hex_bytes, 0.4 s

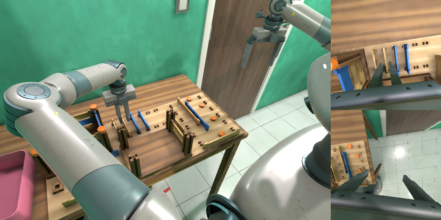R 437 449 807, 0 100 0, 98 0 19, 128. L -184 633 618, 0 100 0, 89 0 46, 22. Camera 713, 1 68 73, 100 -1 0

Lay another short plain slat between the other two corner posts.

80080080080080080000080D7FC9C7800800800D45
